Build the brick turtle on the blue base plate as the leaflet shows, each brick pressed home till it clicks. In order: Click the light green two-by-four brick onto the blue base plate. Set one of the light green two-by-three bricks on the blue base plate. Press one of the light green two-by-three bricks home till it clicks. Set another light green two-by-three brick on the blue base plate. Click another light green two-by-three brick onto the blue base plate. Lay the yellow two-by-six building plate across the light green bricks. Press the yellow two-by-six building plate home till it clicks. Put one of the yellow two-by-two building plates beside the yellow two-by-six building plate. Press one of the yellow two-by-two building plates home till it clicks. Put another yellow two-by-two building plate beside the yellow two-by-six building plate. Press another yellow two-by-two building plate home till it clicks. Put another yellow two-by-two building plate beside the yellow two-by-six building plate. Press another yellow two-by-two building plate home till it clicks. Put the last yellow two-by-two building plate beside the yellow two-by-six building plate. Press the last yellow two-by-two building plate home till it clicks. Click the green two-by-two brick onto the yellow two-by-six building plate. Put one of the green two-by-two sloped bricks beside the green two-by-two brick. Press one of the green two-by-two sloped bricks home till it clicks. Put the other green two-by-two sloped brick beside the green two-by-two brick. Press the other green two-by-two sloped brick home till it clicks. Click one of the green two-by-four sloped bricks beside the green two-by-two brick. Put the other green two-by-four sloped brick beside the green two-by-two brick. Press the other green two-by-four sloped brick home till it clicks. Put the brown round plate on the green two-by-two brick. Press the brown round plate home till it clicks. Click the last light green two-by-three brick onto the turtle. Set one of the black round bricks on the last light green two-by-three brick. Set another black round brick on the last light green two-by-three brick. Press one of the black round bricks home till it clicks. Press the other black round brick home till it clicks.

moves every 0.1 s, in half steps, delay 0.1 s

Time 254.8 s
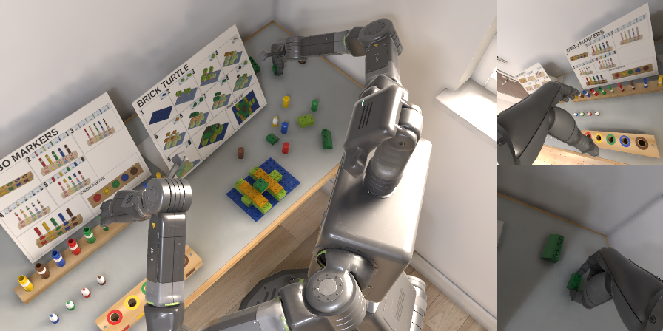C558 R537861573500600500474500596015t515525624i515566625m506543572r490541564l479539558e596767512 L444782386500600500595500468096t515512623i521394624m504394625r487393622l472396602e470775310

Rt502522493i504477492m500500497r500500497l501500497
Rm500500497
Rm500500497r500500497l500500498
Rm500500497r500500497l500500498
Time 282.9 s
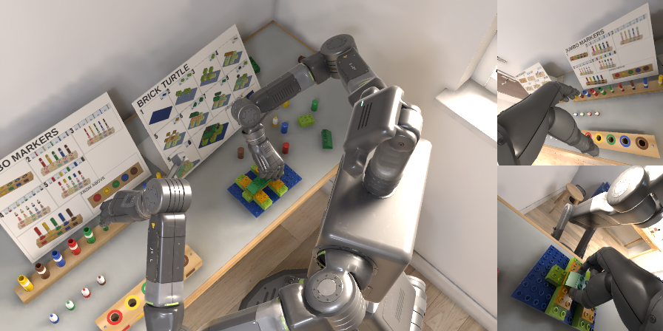C558 R525849458496600497568500427015t516526624i516566626m507545563r490543556l478541551e572779509 L444782386500600500595500468096t515512623i521394624m504394625r487393622l472396602e470775310

R501508503511504497500
R500506500
R504502497500498500500
R505500496500496500500
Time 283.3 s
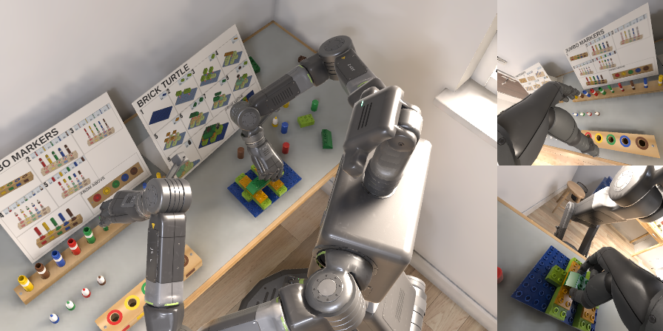C558 R526851458498600501567502426015t516526624i516566626m507545563r490543556l478541551e571780508 L444782386500600500595500468096t515512623i521394624m504394625r487393622l472396602e470775310

R503498499500502500500
R497498501500508500500
R495498504500502500500
R496496503502494501500
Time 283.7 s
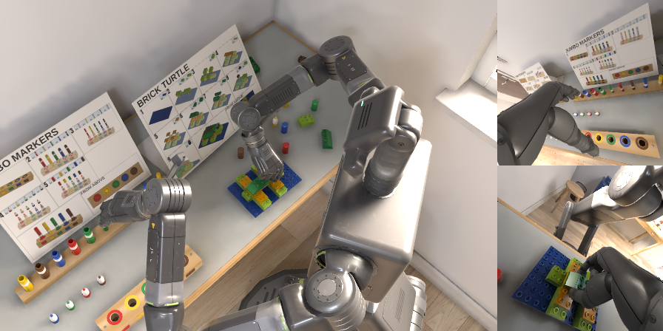C558 R525852458498600501565502424015t516526624i516566626m507545563r490543556l478541551e571780509 L444782386500600500595500468096t515512623i521394624m504394625r487393622l472396602e470775310

R500496500
R505498496500500500500
R507506495500504500500
R505512496
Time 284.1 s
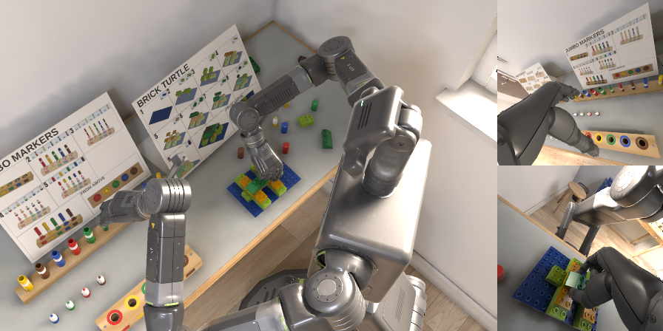C558 R525852459498600501567503426015t516526624i516566626m507545563r490543556l478541551e571780508 L444782386500600500595500468096t515512623i521394624m504394625r487393622l472396602e470775310

R503516499
R501512498
R501508498
hold
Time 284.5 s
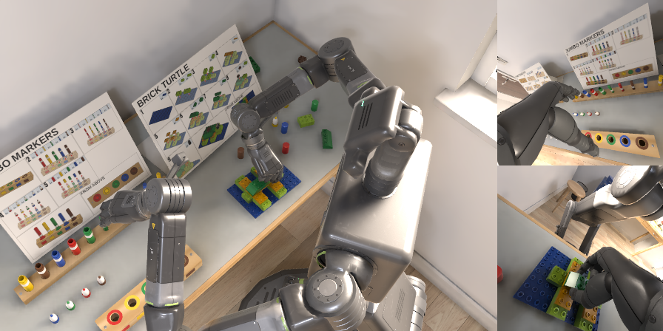C558 R526854458498600501566503425015t516526624i516566625m507545563r490543556l478541551e571781508 L444782386500600500595500468096t515512623i521394624m504394625r487393622l472396602e470775310

R501498498500498500500
R501490498500496500500
R500488496
hold
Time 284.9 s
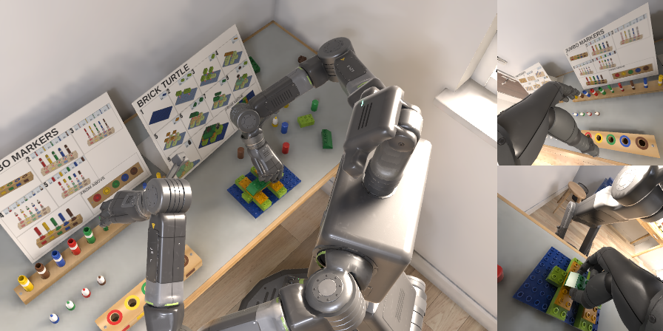C558 R525853458498600501568502426015t516526624i516566626m507545563r490543556l478541551e570781508 L444783386500600500595500468096t515512623i521394624m504394625r487393622l472396602e470775310

hold
hold
hold
R500490500
R501482498
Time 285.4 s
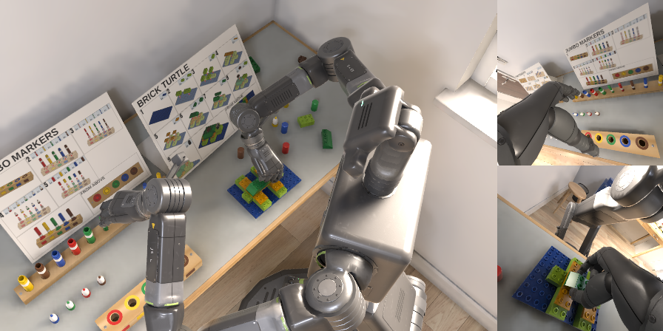C558 R525852458498600501568502426015t516526624i516566626m507545563r490543556l478541551e570781508 L444782386500600500595500468096t515512623i521394624m504394625r487393622l472396602e470775310

R501478498
R503480499
hold
hold
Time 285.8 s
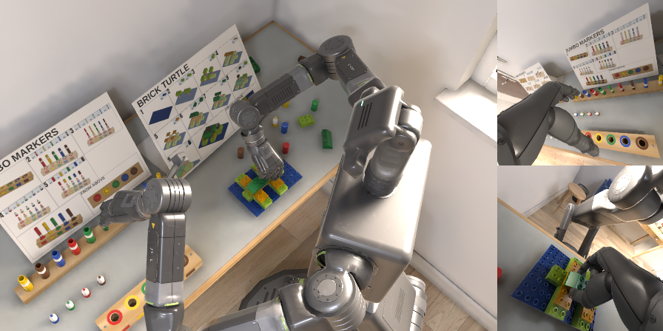C558 R525849458498600501568503426015t516526624i516566626m507545563r490543556l478541551e571779509 L444782386500600500595500468096t515512623i521394624m504394625r487393622l472396602e470775310

R501496498
hold
hold
R504498505504500500500
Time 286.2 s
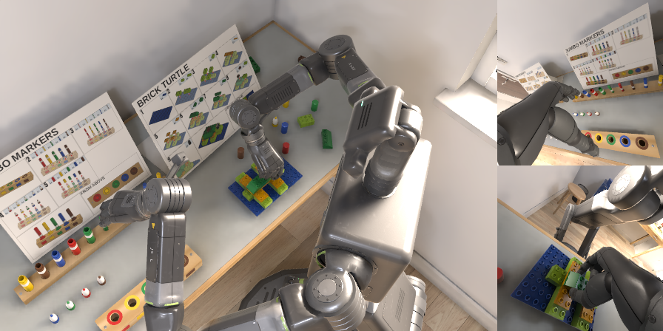C558 R525849458498600501568502426015t516526624i516566626m507545563r490543556l478541551e571779509 L444782386500600500595500468096t515512623i521394624m504394625r487393622l472396602e470775310

R508498511507502499500
R507504508
R500510500503500499500
R498512495e489500499
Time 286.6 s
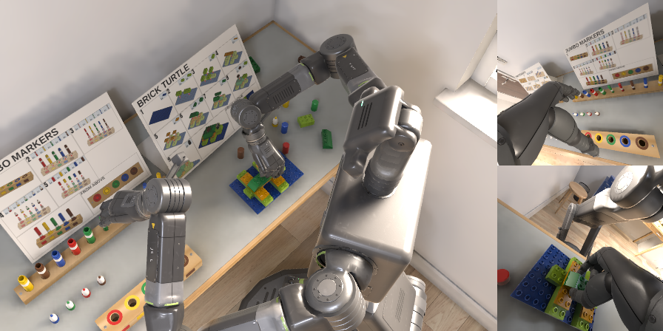C558 R526850460498600505567505426015t516526624i516566626m507545563r490543556l478541551e571779509 L444782386500600500595500468096t515512623i521394624m504394625r487393622l472396602e470775310

R499506497e491498500
R500502500500496500500
R499498502
R501498498500502500500
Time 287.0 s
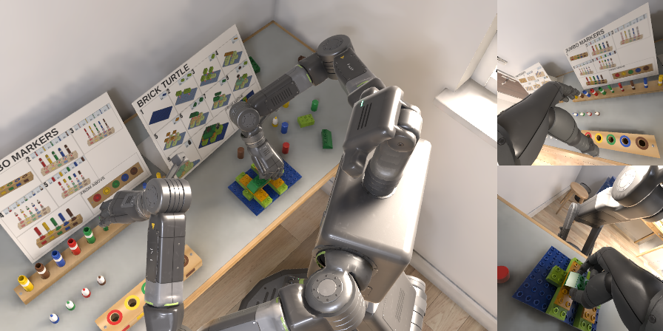C558 R526851460499600505568504427015t516526624i516566626m507545563r490543556l478541551e570779509 L444783386500600500595500468096t515512623i521394624m504394625r487393622l472396602e470775310

R503496495502508501500
R506498492502502501500
R506496494500494500500
R504498497
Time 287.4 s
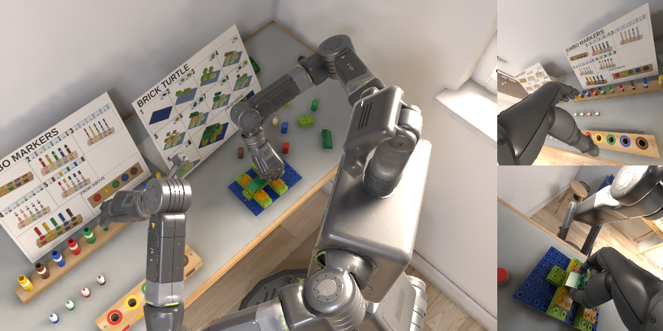C558 R526851459499600505568505427015t516526624i516566626m507545563r490543556l478541551e570779509 L444782386500600500595500468096t515512623i521394624m504394625r487393622l472396602e470775310

R499500502500502500500
R498506504
R499512502
R501514498
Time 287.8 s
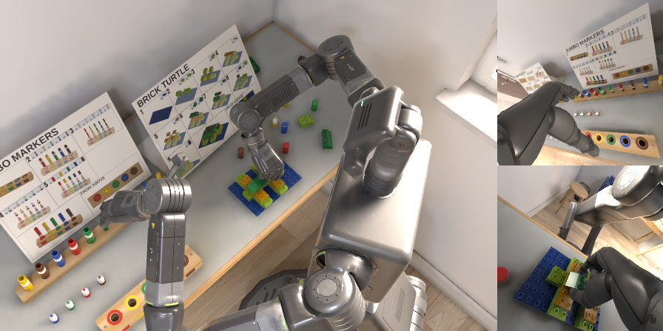C558 R526852460499600505567504426015t515526624i516566626m507545563r490543556l478541551e570779509 L444782386500600500595500468096t515512623i521394624m504394625r487393622l472396602e470775310

R502512496
R501508498t502524493i502478493
hold
R501498498502498501500
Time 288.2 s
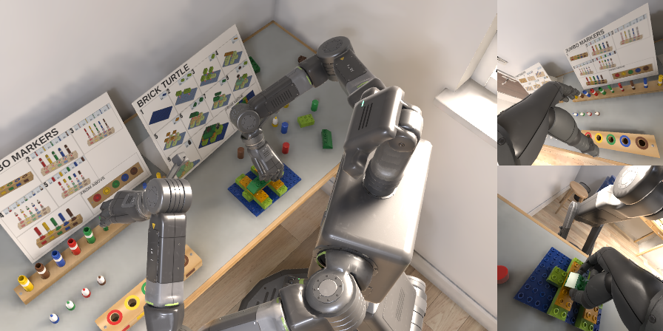C558 R526854460499600505567504426015t515525624i515565625m507545563r490543556l478541551e570780508 L444782386500600500595500468096t515512623i521394624m504394625r487393622l472396602e470775310

R500488496502496501500
R500488496
hold
hold
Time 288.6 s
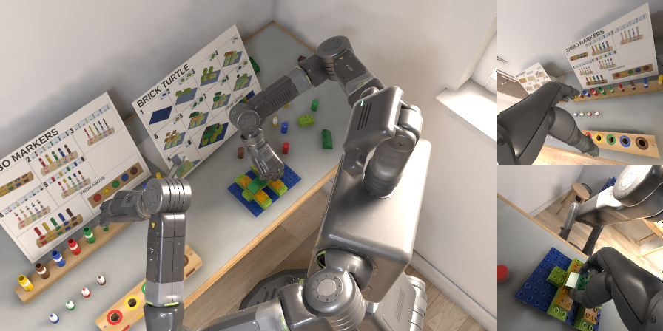C558 R526852460499600505569505427015t515526624i515566626m507545563r490543556l478541551e569780508 L444782386500600500595500468096t515512623i521394624m504394625r487393622l472396602e470775310

hold
R501490498
R501484498
R501480498
R501480498
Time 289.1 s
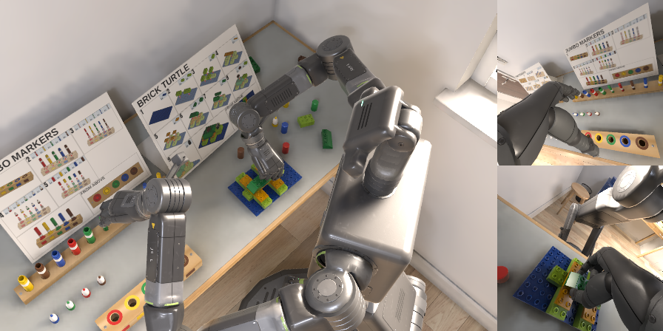C558 R526850460499600505569505427015t515526624i515566626m507545563r490543556l478541551e570779509 L444782386500600500595500468096t515512623i521394624m504394625r487393622l472396602e470775310

hold
hold
hold
hold
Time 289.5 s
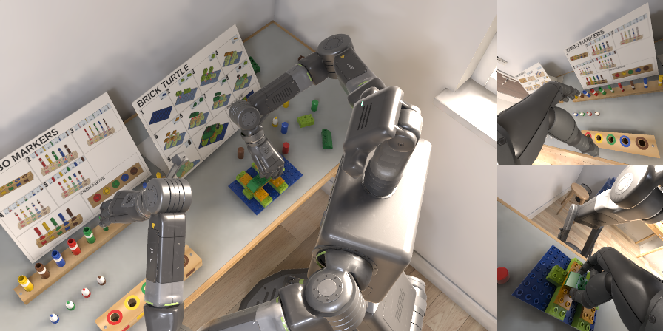C558 R526849460499600505569505427015t515526624i515566626m507545563r490543556l478541551e570779509 L444782386500600500595500468096t515512623i521394624m504394625r487393622l472396602e470775310

R504504500499500497500
R508510502500500496500
R508510502500500496500
R504506500
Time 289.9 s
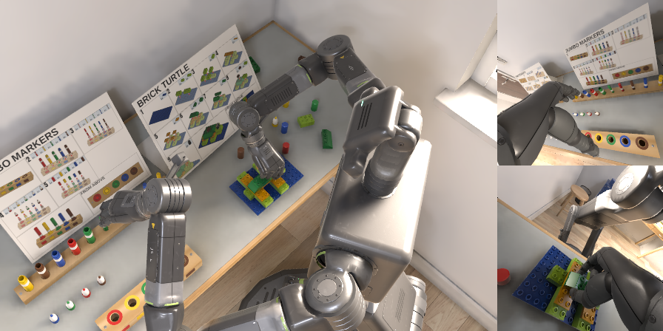C558 R527851460501600505569503427015t515526624i515566626m507545563r490543556l478541551e570779509 L444782386500600500595500468096t515512623i521394624m504394625r487393622l472396602e470775310

R502502496500498500500
R503500495500496500500
R501498498500502500500
R497496501500508500500
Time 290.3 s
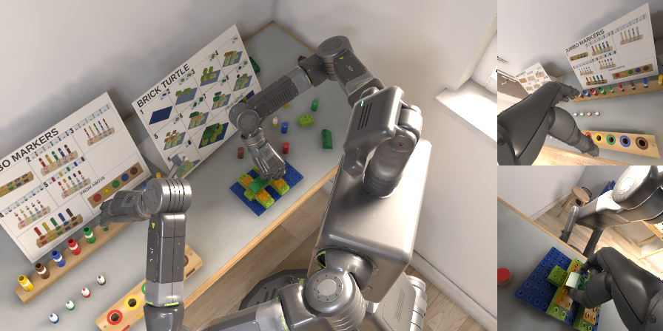C558 R527852460501600505569503428015t515526624i515566626m507545563r490543556l478541551e569780508 L444782386500600500595500468096t515512623i521394624m504394625r487393622l472396602e470775310

R495496504502502501500
R498498504502494501500
R501498498
R505500496500502500500
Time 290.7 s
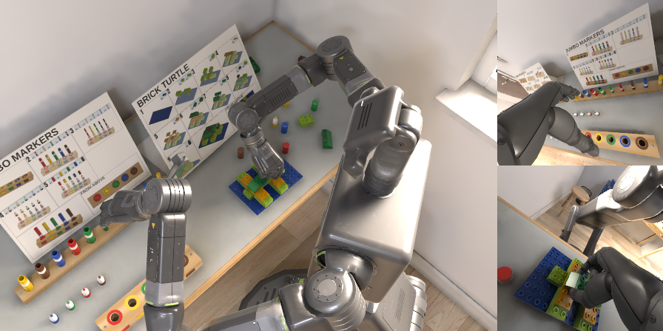C558 R527852461501600506570503428015t515526624i515566626m507545563r490543556l478541551e569780508 L444782386500600500595500468096t515512623i521394624m504394625r487393622l472396602e470775310

R505506496
R504512497
R502514496
R501512498t501524492i504477492
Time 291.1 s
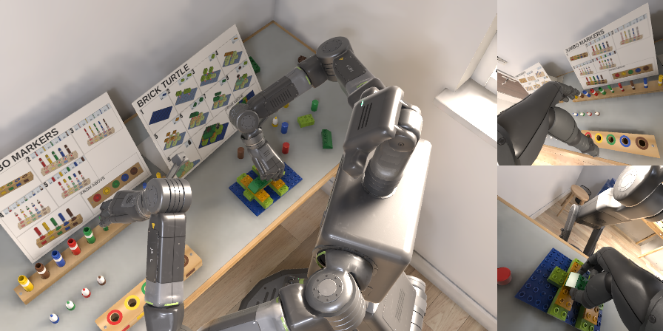C558 R527854460501600505568503427015t515526624i515566626m507545563r490543556l478541551e569781508 L444782386500600500595500468096t515512623i521394624m504394625r487393622l472396602e470775310

R501510498
R501508498
R501500498500498500500
R499490497500496500500
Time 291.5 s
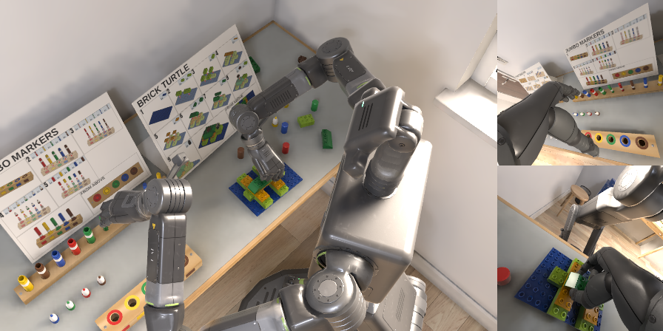C558 R527854460502600505569503427015t515525624i515566625m507545563r490543556l478541551e569781508 L444782386500600500595500468096t515512623i521394624m504394625r487393622l472396602e470775310

R499488497
R501490498502498501500
hold
hold
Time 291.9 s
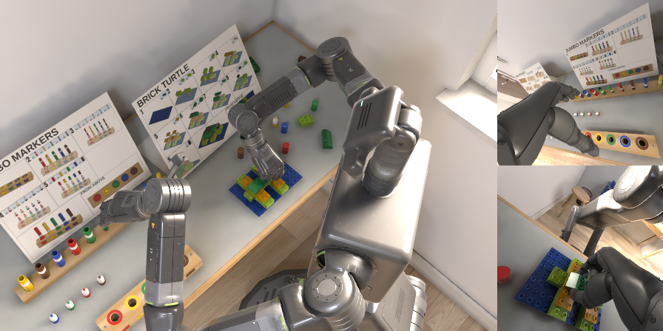C558 R527852460501600505570503429015t514525624i515566625m507545563r490543556l478541551e569780508 L444782386500600500595500468096t515512623i521394624m504394625r487393622l472396602e470775310

R501498498
R501494498
R501488498
R501482498
R501480498
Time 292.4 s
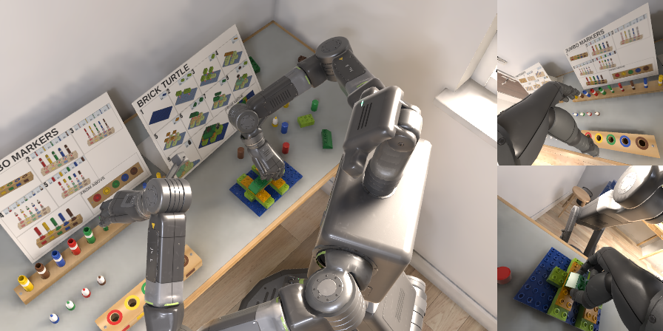C558 R527851460501600506570503429015t514526624i515566625m507545563r490543556l478541551e569780508 L444782386500600500595500468096t515512623i521394624m504394625r487393622l472396602e470775310

R501482498
hold
hold
hold
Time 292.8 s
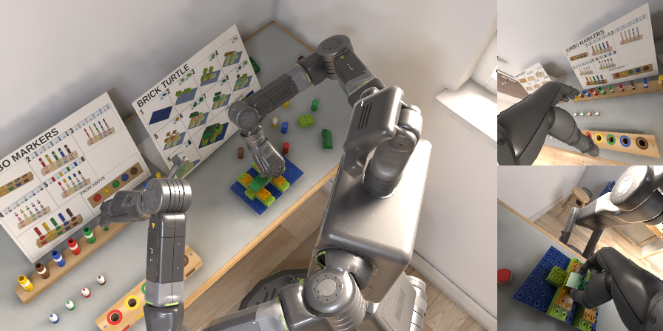C558 R527849460501600506570503428015t514526624i515566625m507545563r490543556l478541551e569779509 L444782386500600500595500468096t515512623i521394624m504394625r487393622l472396602e470775310

hold
hold
R504506505490502506500
R507514513481504510500
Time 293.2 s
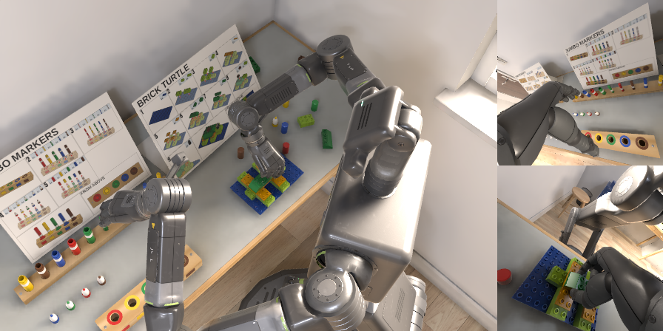C558 R527849460501600506570503428015t514526624i515566625m507545563r490543556l478541551e569779509 L444782386500600500595500468096t515512623i521394624m504394625r487393622l472396602e470775310

R507514513485504508500
R503508504
R498502499499496502500
hold
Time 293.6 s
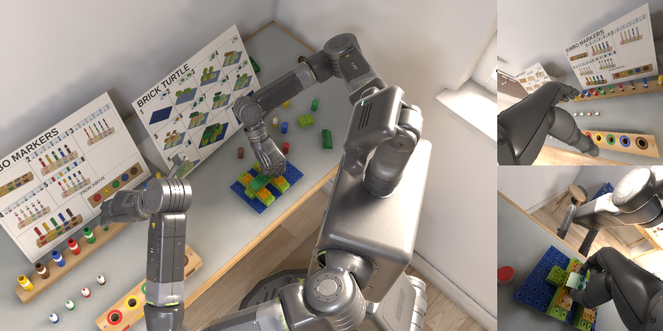C558 R527852462497600496568500427015t514526624i515566625m507545563r490543556l478541551e574779509 L444782386500600500595500468096t515512623i521394624m504394625r487393622l472396602e470775310

R502496496500502500500
R506496494500508500500
R507498495500502500500
R506498494500494500500
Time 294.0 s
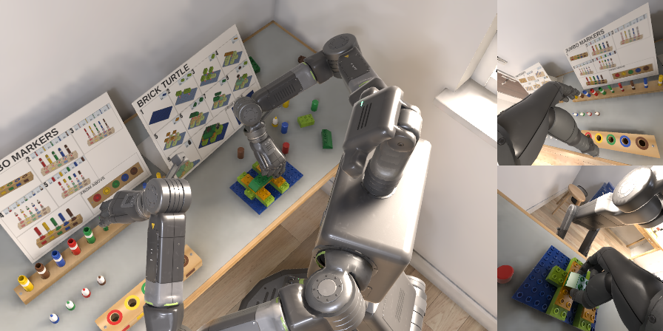C558 R528852461497600496567500426015t514526624i515566625m507545563r490543556l478541551e574779510 L444782386500600500595500468096t515512623i521394624m504394625r487393622l472396602e470775310

R501498498
R497498501500502500500
R498506504
R500512500
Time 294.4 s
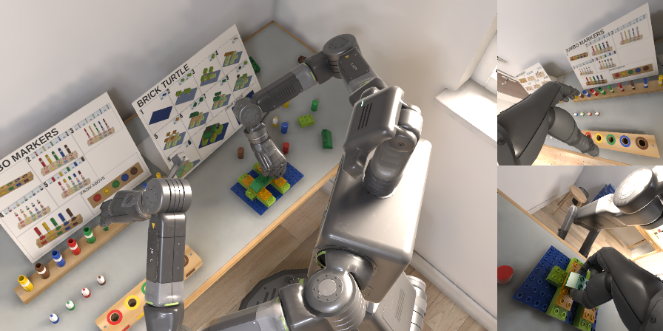C558 R527852462497600496569499427015t514526624i515566625m507545563r490543556l478541551e574779509 L444782386500600500595500468096t515512623i521394624m504394625r487393622l472396602e470775310

R501514498
R501512498
R501514498
R501512498t503524493i503478493
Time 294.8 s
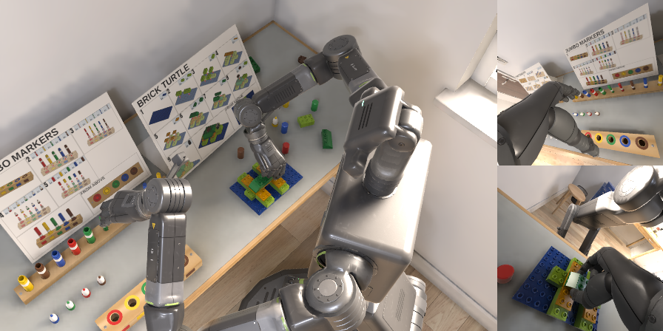C558 R527854462497600496568499427015t514526624i515566625m507545563r490543556l478541551e574779509 L444782386500600500595500468096t515512623i521394624m504394625r487393622l472396602e470775310

R501502498t503523493i504478492
R501494498
R501492498
hold
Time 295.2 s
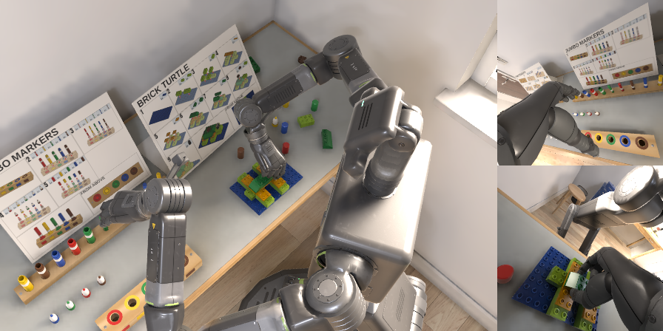C558 R528853462497600496568499427015t515525624i517566626m507545563r490543556l478541551e574779509 L444783386500600500595500468096t515512623i521394624m504394625r487393622l472396602e470775310

hold
hold
hold
R501490498
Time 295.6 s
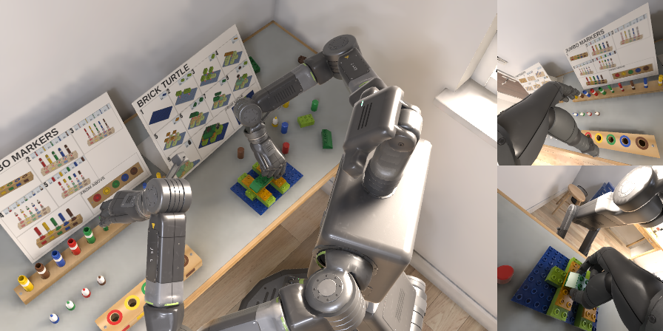C558 R528853462497600496568499427015t515525624i517566626m507545563r490543556l478541551e574779509 L444782386500600500595500468096t515512623i521394624m504394625r487393622l472396602e470775310

R501482498
R501478498
R501480498
R501486498e498488504
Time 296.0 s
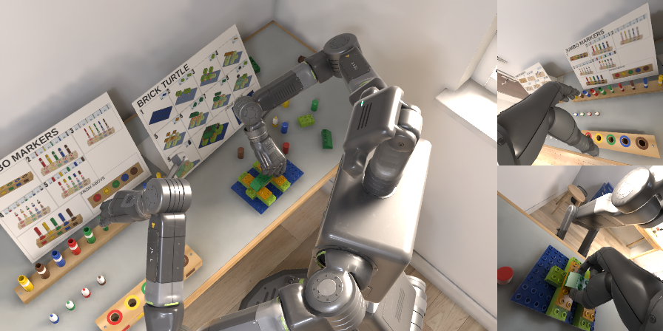C558 R527851462497600496568499427015t515525624i517566626m507545563r490543556l478541551e574778510 L444782386500600500595500468096t515512623i521394624m504394625r487393622l472396602e470775310

hold
hold
hold
hold
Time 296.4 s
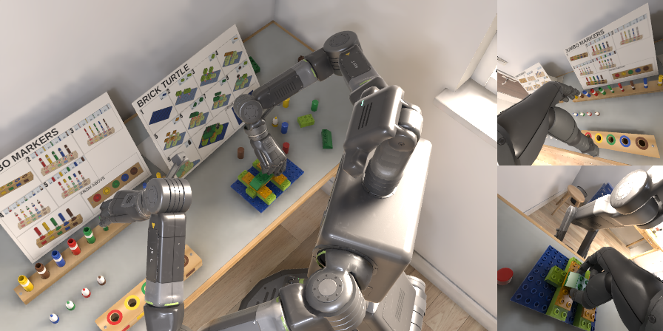C558 R527849462497600496568499427015t515525624i517566626m507545563r490543556l478541551e574777510 L444782386500600500595500468096t515512623i521394624m504394625r487393622l472396602e470775310

R498500490
R494502481500502500500
R492506473
R490508472500504500500
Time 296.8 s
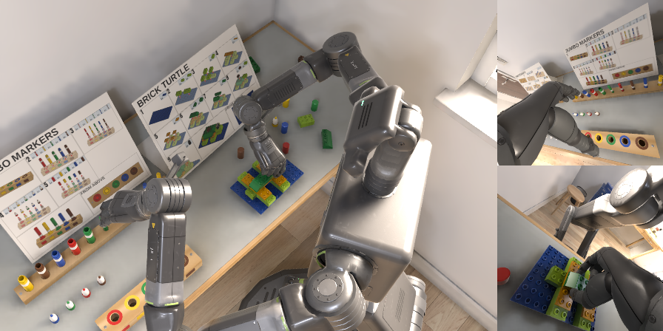C558 R527850460497600496568499427015t515525624i517566626m507545563r490543556l478541551e573778510 L444782386500600500595500468096t515512623i521394624m504394625r487393622l472396602e470775310

R493508478t504523493
R496508486
R500510496
R501510498
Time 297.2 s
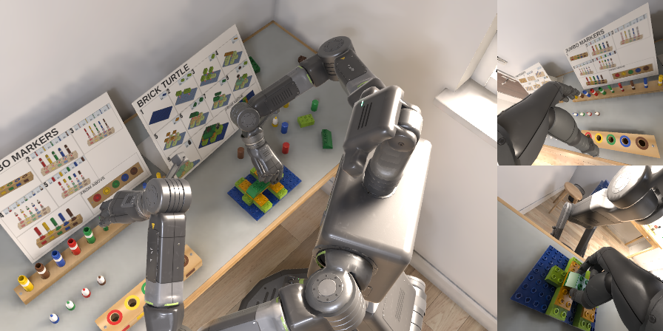C558 R525852456497600496567499426015t516525624i517566626m507545563r490543556l478541551e570780508 L444782386500600500595500468096t515512623i521394624m504394625r487393622l472396602e470775310

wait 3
Rt501512497i500488497
Rt500499500i500499500
Ri500501500
R501496498t500499500i501502500
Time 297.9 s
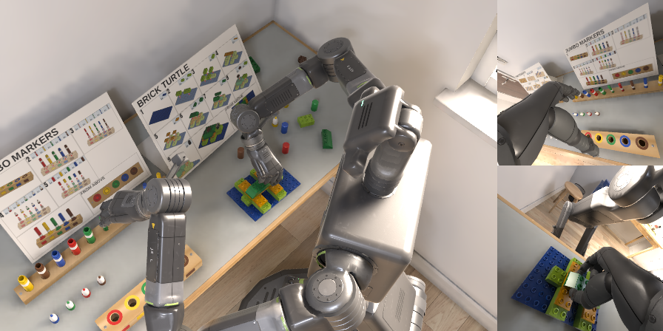C558 R525853456497600496567499426018t516523624i516567626m507545563r490543556l478541551e570781508 L444782386500600500595500468096t515512623i521394624m504394625r487393622l472396602e470775310

R501488498t501499500i501502500
R501476498t500498500i500502500
R503468499t500495500i500506500m500499504r500499502l500500502
R503466499t499496500i498505500m500499506r500498506l500499503
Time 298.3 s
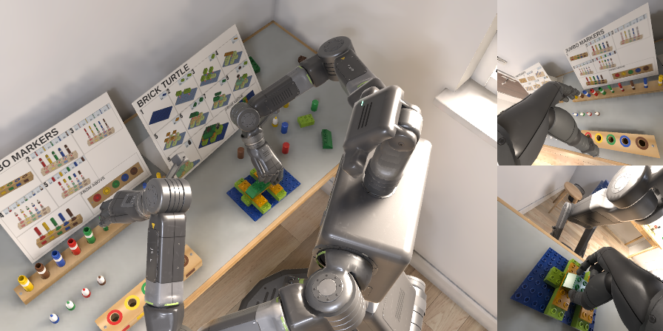C558 R525851456497600496567499426020t516522624i517569626m507545563r490543556l478541551e571780508 L444782386500600500595500468096t515512623i521394624m504394625r487393622l472396602e470775310

R501476498t499498500r500499505l501498506
Rm499500506
Rm499500505r500500502l500500503
Rm500500505r500500502l500500502
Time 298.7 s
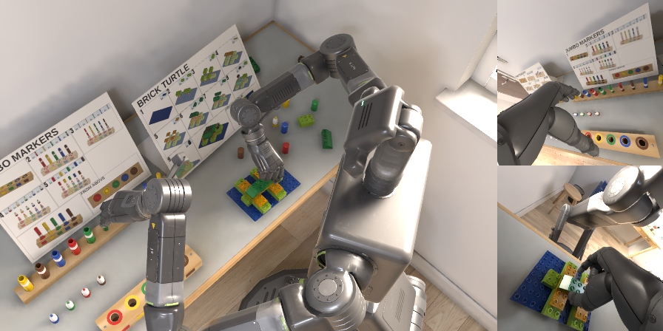C558 R525847456497600496567499426025t515519624i515574626m506544571r490541562l478540557e571778509 L444782386500600500595500468096t515512623i521394624m504394625r487393622l472396602e470775310

Rm500500502r500500502
R501500498t500506500i500492499m500500502r500499503l501499502
Rt500512500i500487500
R499502497t500512500i501487500
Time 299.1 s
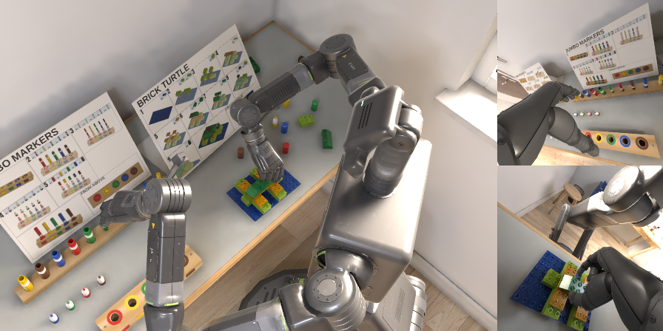C558 R525847456497600496567499426017t515524624i515568626m506544574r490540565l479539559e571779509 L444782386500600500595500468096t515512623i521394624m504394625r487393622l472396602e470775310

R499502497t500511500i500492500r500500501
R501502498t500504500i501495500
R503502499t500504500i500497500
Rt500501499i500496499
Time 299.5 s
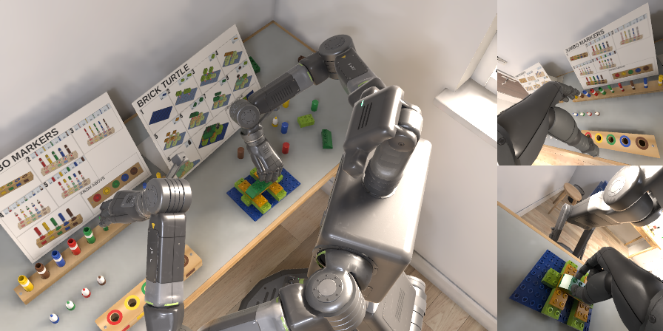C558 R525848456497600496567499426003t515533625i516559626m506544575r490540566l479539559e571779509 L444782386500600500595500468096t515512623i521394624m504394625r487393622l472396602e470775310

R501500498t500507498i501492497m500500498r500500499l500501499
Rt500501500i500499500m500500499r501500500l500501500
Ri500502501m500499500r500500501l500500501
Rm500500501r500500501
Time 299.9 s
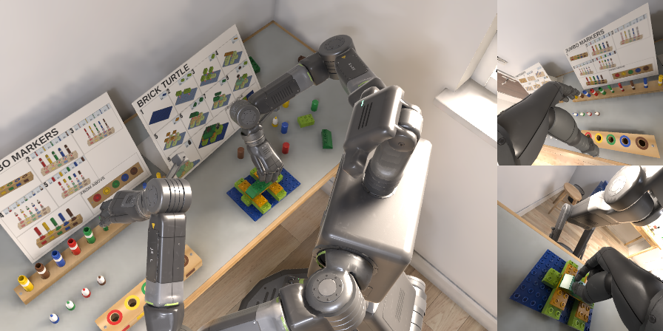C558 R525848456497600496567499426000t515536624i516556625m506544574r490540566l479539559e571779509 L444782386500600500595500468096t515512623i521394624m504394625r487393622l472396602e470775310

hold
R501502498
R501510498t500501500
R503520499
R502528501
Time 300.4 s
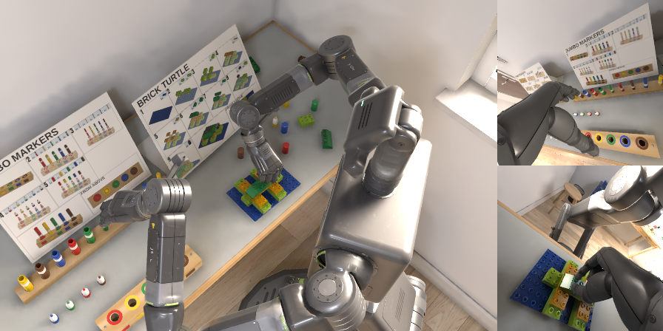C558 R525849456497600496567499426001t515535624i516557626m506544574r490540566l478539560e571780508 L444782386500600500595500468096t515512623i521394624m504394625r487393622l472396602e470775310

R502534501
R502536501i499501500
hold
Rt499502500
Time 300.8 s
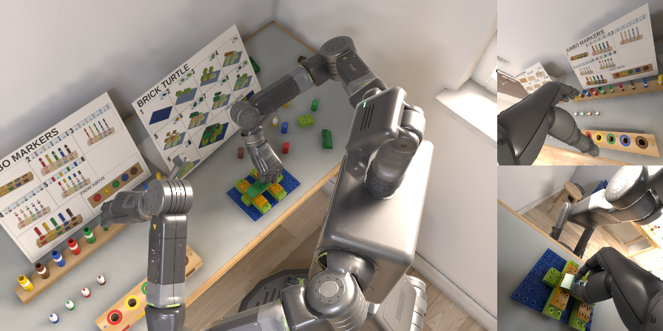C558 R525850456496600496567500426001t515535624i516557625m506544574r490540566l478539560e571780508 L445782386500600500595500468096t515512623i521394624m504394625r487393622l472396602e470775310

R500524500t500502500
R501502498t500503499i500497499r500500499l500500499
R501492498t501507498i501493498m500500497r500500497l501500498
R501492498500500500500t501509497i501491497l501500497
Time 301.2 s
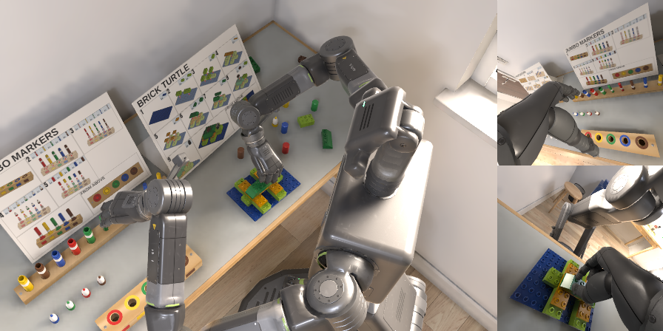C558 R525849456497600497567500426001t515535624i516558625m506544574r490540566l478539560e571780509 L444783386500600500595500468096t515512623i521394624m504394625r487393622l472396602e470775310

Rt501506498i501494498m500500497r500500497
Rt499496502i499505502m500500502r500500502l500500501
Rm500500502r500500502
R503496499t500494501i499507501
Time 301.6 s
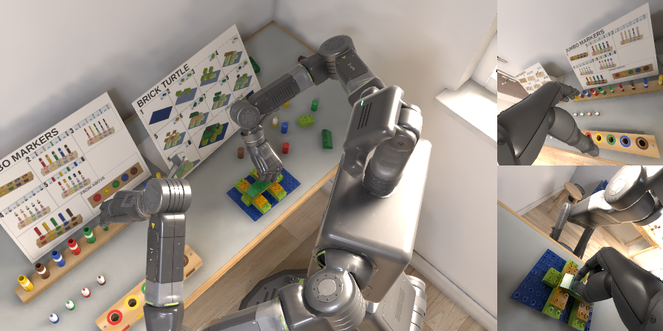C558 R525849456497600497567500426000t515538624i516555625m506544573r490540564l479539558e571779509 L444782386500600500595500468096t515512623i521394624m504394625r487393622l472396602e470775310

R500480500t500496500m500500501r500500501l500500501
R500466500
R501472498
hold
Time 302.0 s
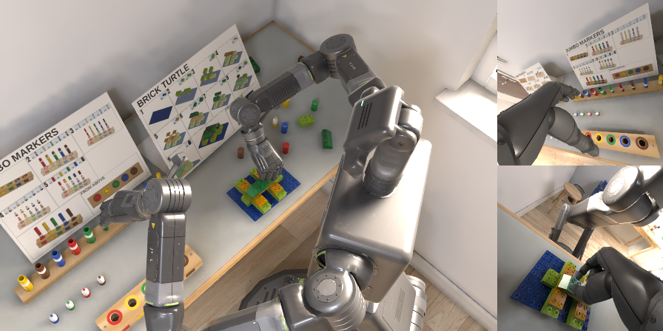C558 R525845456496600496567500426003t515533624i516560625m506544574r490540566l479539559e571778509 L444782386500600500595500468096t515512623i521394624m504394625r487393622l472396602e470775310

R501496498
hold
hold
hold
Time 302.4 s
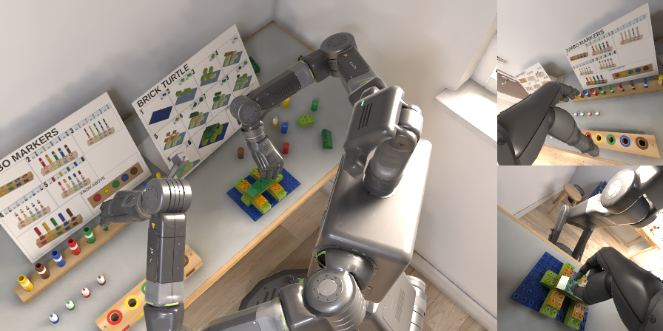C558 R525844456497600497567500426003t515533624i516560625m506544574r490540566l479539560e571778509 L444782386500600500595500468096t515512623i521394624m504394625r487393622l472396602e470775310

R513482505501512498500t500497500i499504500
R528462515501526498500t500491500i499509500
R547444530502544496500t500486500i499514500
R558436545503558495500t500483500i500517500
